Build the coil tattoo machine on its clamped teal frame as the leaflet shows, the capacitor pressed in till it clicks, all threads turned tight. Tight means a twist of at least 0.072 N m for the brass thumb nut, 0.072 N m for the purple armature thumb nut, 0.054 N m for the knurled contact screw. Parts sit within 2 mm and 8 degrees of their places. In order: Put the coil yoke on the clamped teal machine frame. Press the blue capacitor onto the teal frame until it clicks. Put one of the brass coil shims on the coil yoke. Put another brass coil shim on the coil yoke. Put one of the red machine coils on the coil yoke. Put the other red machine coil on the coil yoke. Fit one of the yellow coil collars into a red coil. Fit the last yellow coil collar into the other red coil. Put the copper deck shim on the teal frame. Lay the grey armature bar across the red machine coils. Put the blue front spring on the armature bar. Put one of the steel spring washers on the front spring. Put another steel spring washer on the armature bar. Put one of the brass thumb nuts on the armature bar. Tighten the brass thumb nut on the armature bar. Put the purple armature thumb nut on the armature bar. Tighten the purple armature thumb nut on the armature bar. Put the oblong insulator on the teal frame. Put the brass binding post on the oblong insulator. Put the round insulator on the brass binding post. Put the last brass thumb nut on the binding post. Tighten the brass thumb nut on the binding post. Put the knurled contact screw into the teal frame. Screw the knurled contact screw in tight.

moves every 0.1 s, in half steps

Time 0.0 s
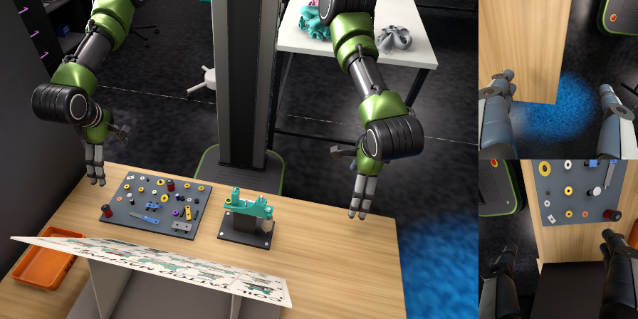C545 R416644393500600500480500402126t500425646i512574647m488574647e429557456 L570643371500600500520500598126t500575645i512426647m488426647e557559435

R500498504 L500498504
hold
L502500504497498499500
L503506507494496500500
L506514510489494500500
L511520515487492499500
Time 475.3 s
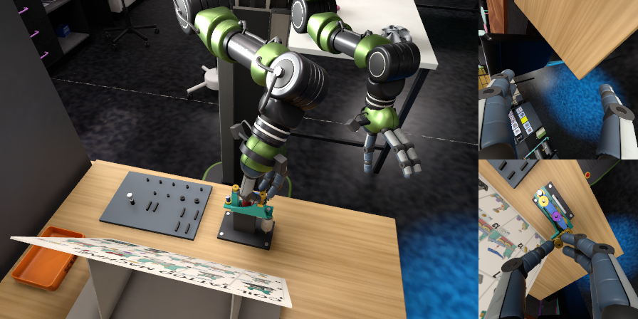C545 R511619347504600505565494576012t500485645i512513646m488514646e477563433 L584628372521572434479569569126t500575645i512426647m488426647e550583479

R500500500498350501500t500505500i500496500m500496500
R502502499497350499500m500495500
R502502499497384497500t500502500i500495500m500495500
R500502500497432497500t500499500i500495500m500495500
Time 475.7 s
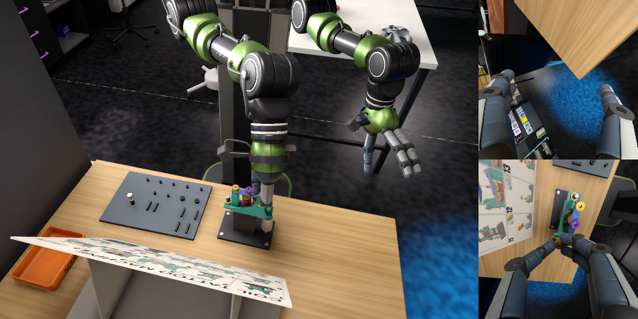C545 R511619347498600506487494599006t500488646i512510646m488510647e471569438 L584628372521572434479569569126t500575645i512426647m488426647e550583479

Ri500495500m500500499
Rt500502499i500499499m500498499
R499500503t500508497i500496498m500495498
Rt500512495i500493496m500491497
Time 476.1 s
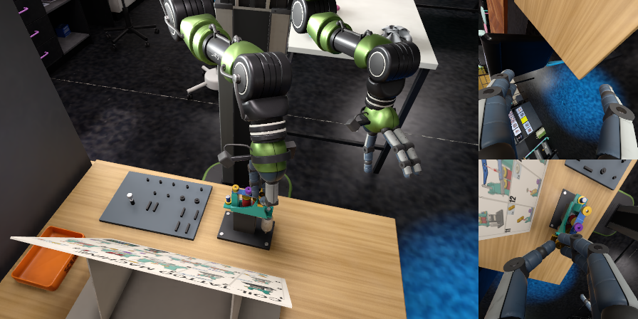C545 R511619347498600505475495597004t500488645i512508646m488509646e470569439 L584628372521572434479569569126t500575645i512426647m488426647e550583479

Rt500510496i500494497m500492497
hold
hold
hold
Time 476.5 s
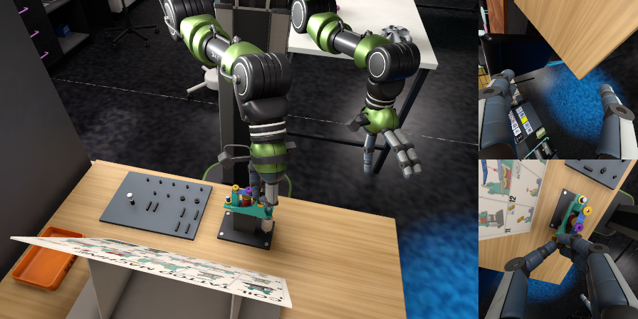C545 R511620347499600505476495597001t500490645i512507646m488508646e470569439 L584628372521572434479569569126t500575645i512426647m488426647e550583479

R497498503500516500500
R495498504500558500500
R495498504500602500500i500494498
R495498504500634500500t500510496i500494498m500492497
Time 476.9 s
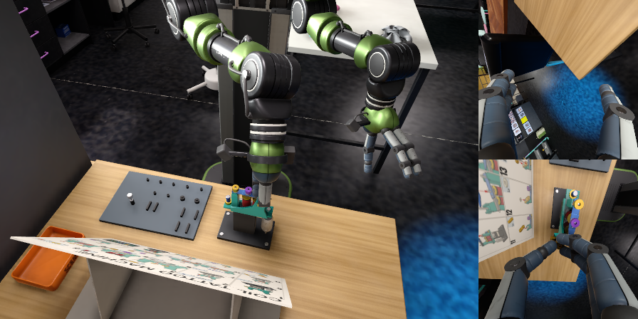C545 R511620347501600506511494599000t500490645i512506645m488508646e471569438 L584628372521572434479569569126t500575645i512426647m488426647e550583479

R495498504500648500500t500511495i500494497m500491496
R496498506498652501500t500512495m500490496
R496498506498654501500
R498498505499654503500i500495498
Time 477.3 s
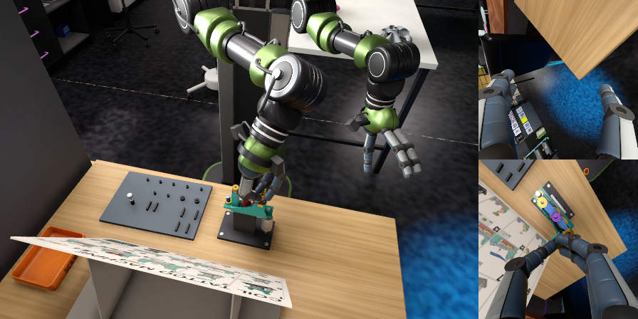C545 R510620347506600503583494555000t500490645i512505645m488508646e478562432 L584628372521572434479569569126t500575645i512426647m488426647e550583479

R499498507501652502500
R499498507501652502500
R499496507501638502500t500508497i500497499m500494498
R498496505502594504500t500502500i500499500m500499500
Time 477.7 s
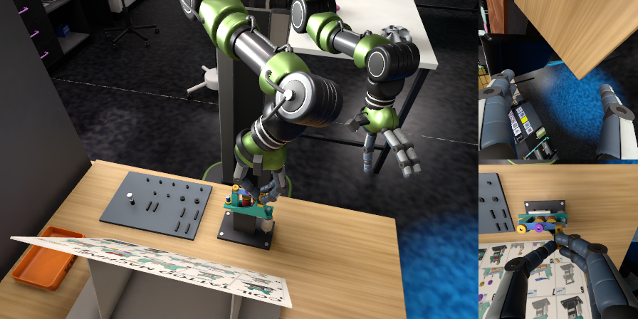C545 R510620348506600498597494475000t500490645i512505645m488508646e483550421 L584628372521572434479570569126t500575645i512426647m488426647e550583479

Rt500499500i500501500m500501500
R499494503t500498500i500502500m500502500
R498492501502488499500t500497499i500504499m500503499
R498494501501444497500t500497500i500504500m500503500
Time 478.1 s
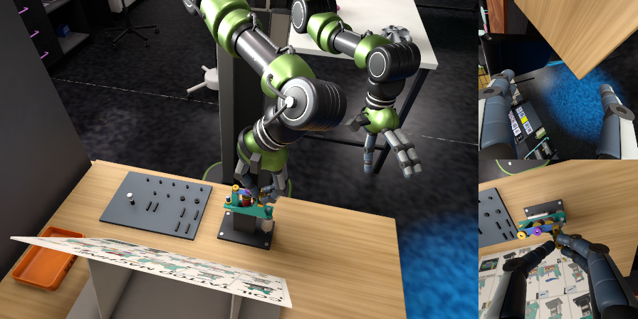C545 R511619348505600498595495468006t500487645i512507645m488511646e484546418 L584628372521572434479569569126t500575645i512426647m488426647e550583479

R497496499499398498500t500497500i500504500m500503500
R497498499500366500500i500503500m500502500
R496498500498354501500
R498498501499350503500t500501500i500502500
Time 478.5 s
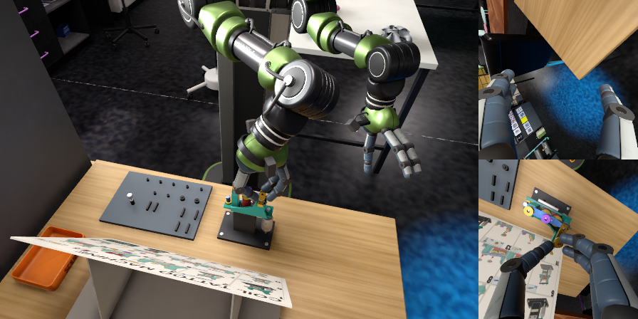C545 R511619347506600503591494541011t500484645i512511645m488513646e481556426 L584628372521572434479569569126t500575645i512426647m488426647e550583479

R498498501498348501500i500500501
R498498501498348501500i500499500
R498498501498348501500t500504500i500499501m500496500
R501500502497350499500t500504500i500498501
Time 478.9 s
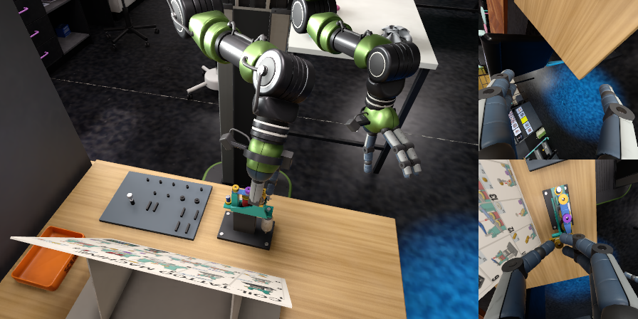C545 R511619347501600506526494596008t500487645i512511645m488512646e474566436 L584628372521572434479569569126t500575645i512426647m488426647e550583479

R500502500497364499500t500504500
R500502500497408497500t500499500i500497501
Ri500496500m500501500
R499502503499486498500t500501500i500499500m500499500
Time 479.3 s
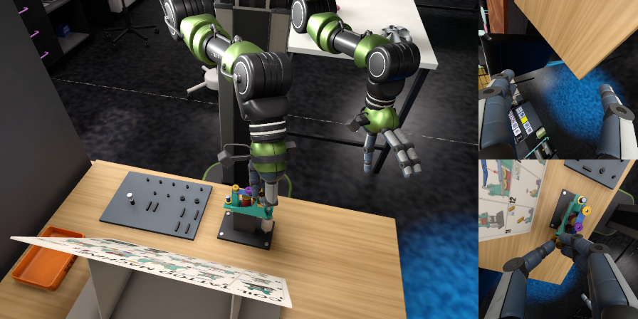C545 R511619347498600505476495597007t500487645i512509647m488511647e470569439 L584628372521572434479569569126t500575645i512426647m488426647e550583479

R499502503500512500500t500507498i500496498m500496499
R497500503502558499500t500512496i500493497m500492497
R495500504502604499500i500493497m500492497
R495500504500634500500t500508496i500495497
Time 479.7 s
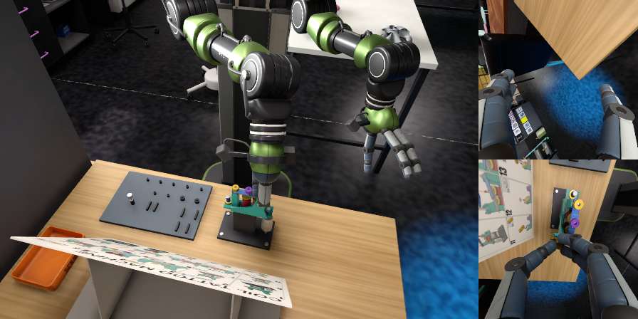C545 R511620347501600506511494599001t500490645i512506646m488510646e471568438 L584628372521572434479569569126t500575645i512426647m488426647e550583479

R495498504498648501500t500509496i500495498m500492497
R496498506498652501500t500510495i500496498m500491496
R496498506498654501500t500511495
R499498507499652503500m500490496
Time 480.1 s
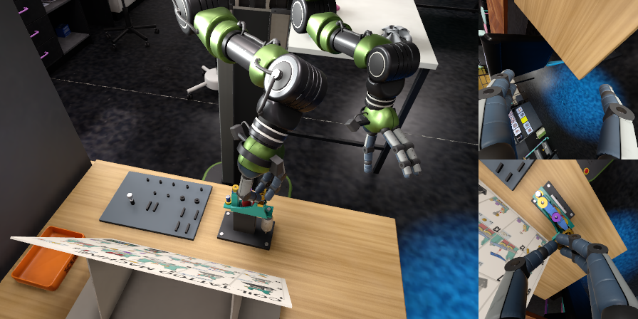C545 R510620347506600503583494555000t500490644i512505645m488509646e478562432 L584628372521572434479569569126t500575645i512426647m488426647e550583479

R499498507501652502500
R500498506501652502500
R500496506501638502500t500507497i500498499m500494498
R500496504502594504500t500502500i500499500m500499500
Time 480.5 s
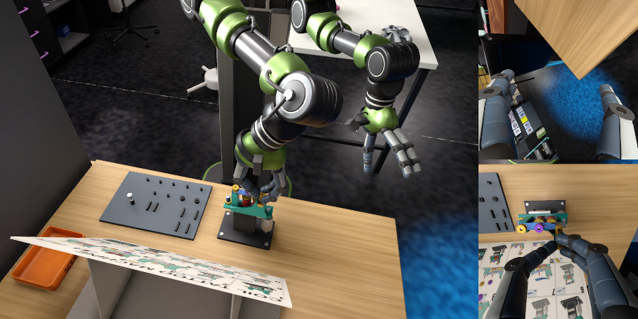C545 R510620348506600498598494484000t500490644i512505645m488509646e483550421 L584628372521572434479570569126t500575645i512426647m488426647e550583479

R499494503t500499500i500501500m500501500
Rt500498500i500503500m500503500
R498492501502490499500t500497499i500504500m500504499
R497494499501444497500i500504500m500503500
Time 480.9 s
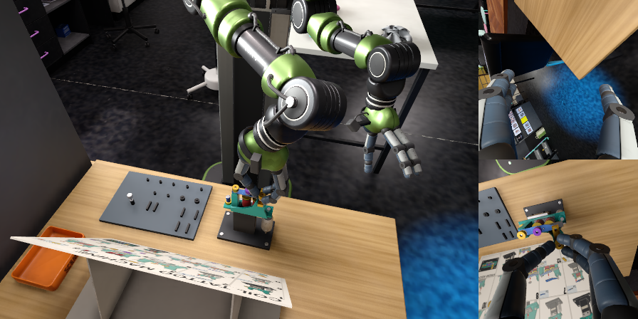C545 R511619348504600498595495468006t500487645i512508645m488512646e484546418 L584628372521572434479569569126t500575645i512426647m488426647e550583479

R497494499501398497500i500503500
R496498500500366500500i500502500
R496498502501354502500
R496498502499350503500
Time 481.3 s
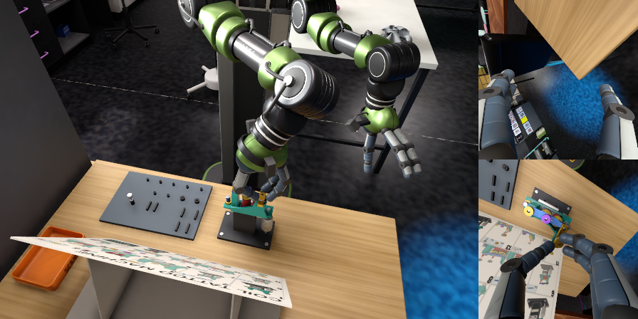C545 R511619347506600502595494530009t500486644i512511645m488513646e481556426 L584628372521572434479569569126t500575645i512426647m488426647e550583479

R498498501498348501500t500501500
R498498501498348501500i500499500
R500500500498348501500t500502501i500498501m500496500
R501500502497348499500
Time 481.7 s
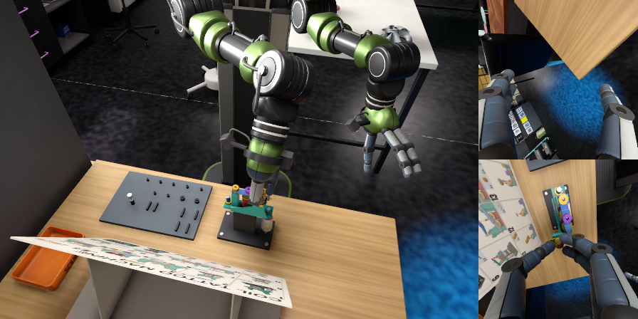C545 R511619347501600506537494593008t500487644i512510645m488513646e474566436 L584628372521572434479569569126t500575645i512426647m488426647e550583479

R501502502497364499500t500502501i500498501
R500500500497408497500t500498501i500497501m500496501
R500502500i500496500m500501500
Rt500501500i500499500m500499500
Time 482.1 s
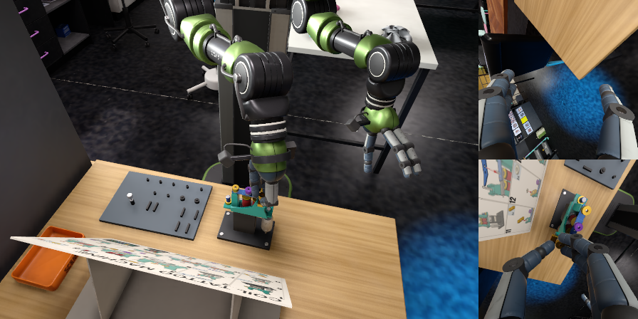C545 R511619347498600504476495597007t500486646i512509647m488511647e470569439 L584628372521572434479569569126t500575645i512426647m488426647e550583479

R497502503502514499500t500507498i500496498m500496498
R495502504502558499500t500512495i500493496m500492496
R495500504502604499500t500513494i500491496m500490496
R495500504500634500500t500509496i500494497m500493497
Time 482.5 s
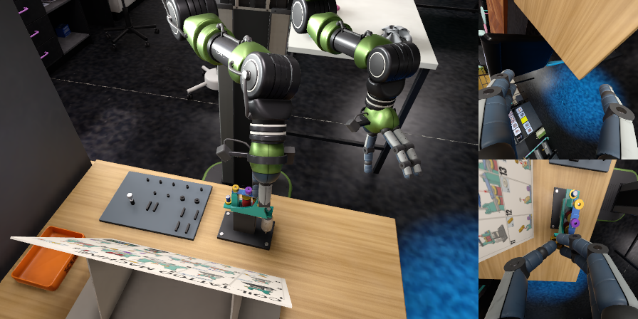C545 R511620347501600506511494599000t500490644i512505645m488509646e471569438 L584628372521572434479569569126t500575645i512426647m488426647e550583479

R495498504498648501500
R496498506498652501500t500509496i500496498m500493497
R496498506498652501500t500510495i500495498m500491496
R498498505499652503500
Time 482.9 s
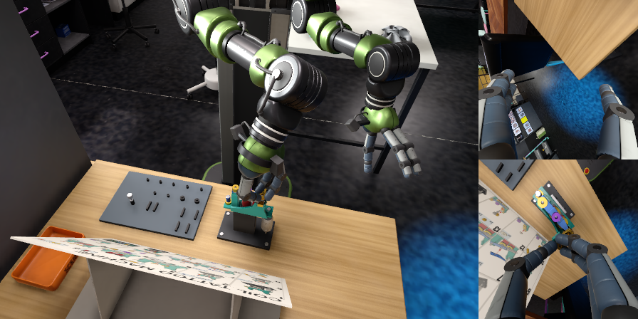C545 R510620347506600503583494555000t500490644i512504645m488509646e478562432 L584628372521572434479570569126t500575645i512426647m488426647e550583479

R499498507501652502500
R500496506501654502500t500510496
R499496507501638502500t500507498i500498499m500494498
R498494505503594501500t500502500i500500499m500499500
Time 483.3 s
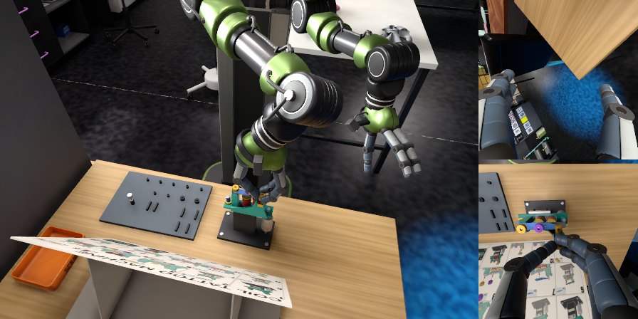C545 R510620348505600497597494476000t500490644i512503644m488509646e483550421 L584628372521572434479570569126t500575645i512426647m488426647e550583479

Rt500499500i500502500m500501500
R499494503t500498500i500504501m500502500
R499492503t500497499i500505501m500502499
R498492501500500500500
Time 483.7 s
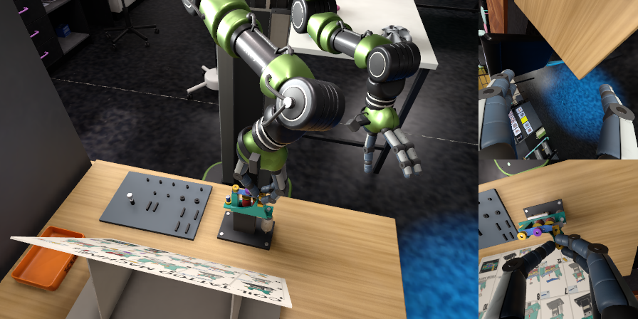C545 R510619348505600498593495464004t500487644i512505644m488512646e484546418 L584628372521572434479569569126t500575645i512426647m488426647e550583479

Ri500505501m500501500
R498496501t500501500m500501500
Ri500504501
Ri500504502
Rt500499500i500506502m500501500
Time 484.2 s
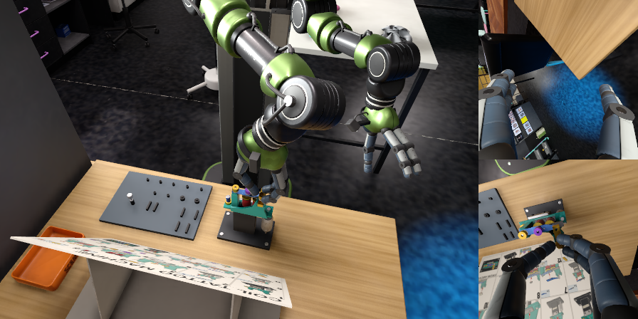C545 R510619348504600498593495464005t500487644i512506644m488513646e484546418 L584628372521572434479569569126t500575645i512426647m488426647e550583479

R500498496502474499500t500497501i500513503m500503501
R502498488502438499500t500496501i500515503
R504498490500408500500t500496501i500515503m500503501
R505498496500394500500i500504501m500502500
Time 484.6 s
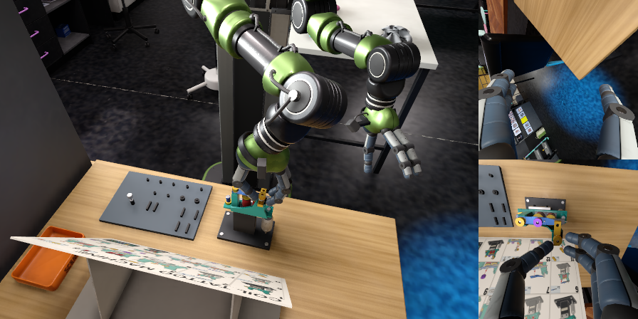C545 R511619346505600500600495499018t500484645i512521647m488516647e484548419 L584628372521572434479569569126t500575645i512426647m488426647e550583479

R503498503500390500500i500498500
R502498506498388501500t500500501i500497500m500499500
R500500504498412501500t500501500i500498499
R499504503t500506498i500495498m500494498
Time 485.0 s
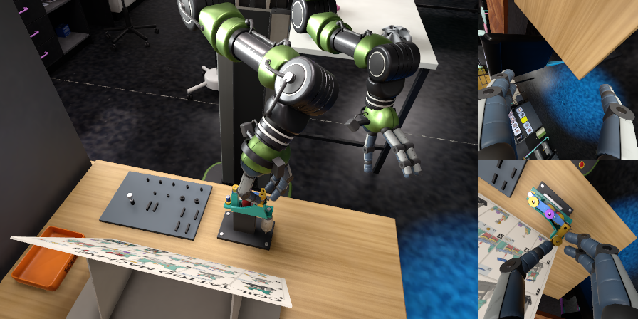C545 R512619346504600503584495554017t500483645i512518647m488515647e480558428 L584628372521572434479570569126t500575645i512426647m488426647e550583479

R498504501t500505500i500494500m500495500
R499504503i500496500
Rt500502501i500497501m500497501
Rt500498500i500495500m500496500
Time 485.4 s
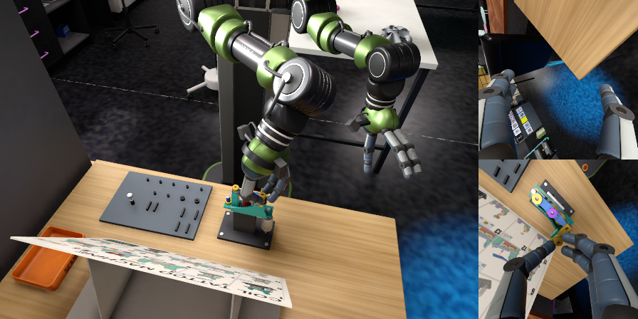C545 R512620346504600503582495557008t500487645i512514647m488511647e480559429 L584628372521572434479569569126t500575645i512426647m488426647e550583479

Ri500500501m500495500
Ri500501500m500495500
Rt500502500i500497499m500499500
Rt500512495i500489496m500493496
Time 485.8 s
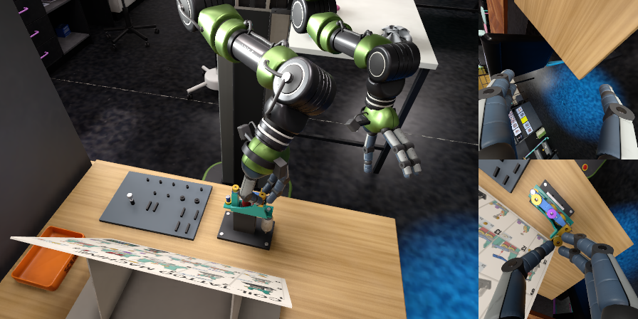C545 R512620346504600503582495557006t500486645i512513647m488506647e480559429 L584628372521572434479569569126t500575645i512426647m488426647e550583479

Rt500522489i500481492m500486492
Rt500525486i500478490m500483490
Rt500522487i500478489m500488493
Rt500521489m500491495
Rt500520489i500477489
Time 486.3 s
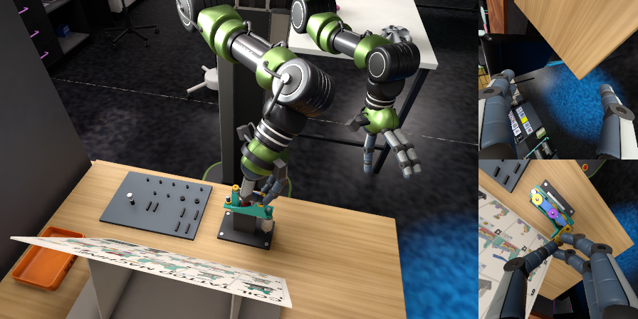C545 R512620346504600503582495557000t500491643i512512647m488497641e480559429 L584628372521572434479569569126t500575645i512426647m488426647e550583479

hold
R499496503500526500500
R497498503500562500500
R495496504500594500500
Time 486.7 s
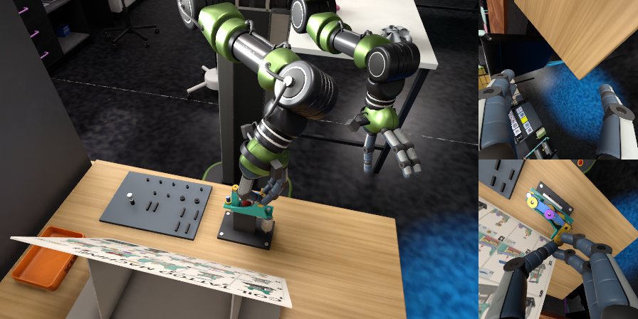C545 R511620346505600502591494540000t500491643i512512647m488497641e481557428 L584628372521572434479569569126t500575645i512426647m488426647e550583479

R495496504500610500500
R493496505500616500500
R493496505500616500500
R494496507501592502500
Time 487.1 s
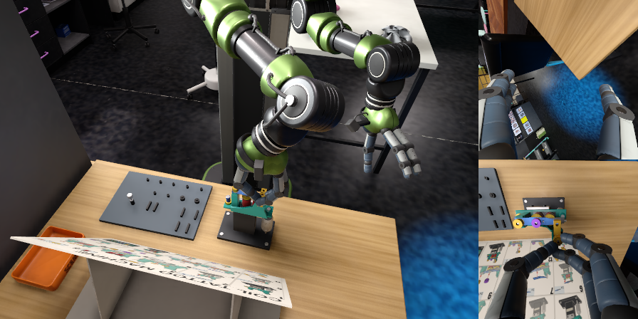C545 R511620346506600498597494477000t500491643i512511646m488497641e484547419 L584628372521572434479569569126t500575645i512426647m488426647e550583479

hold
Rt500520489i500479490
hold
R500496511500502500500
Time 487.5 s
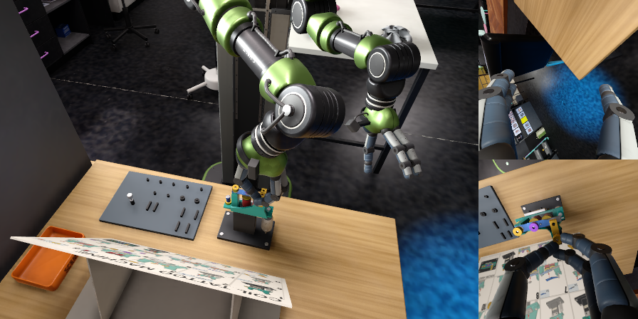C545 R510620345505600498592495462000t500492643i512511647m488497641e484542415 L584628372521572434479569569126t500575645i512426647m488426647e550583480

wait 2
Ri500479490m500492496
R500494511t500512495i500486494m500500499
R500492511t500499500i500497498m500511503
R500490511t500492503i500503500m500517505
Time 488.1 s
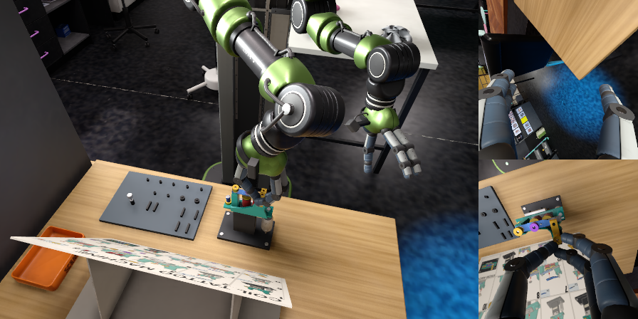C545 R510620346505600497592495462000t500490644i512513647m488502643e484542415 L584628372521572434479569569126t500575645i512426647m488426647e550583480

Rt500489503i500505500m500517505
R500492506t500490502i500505500m500512503
Rt500494501
Rt500499500i500501500
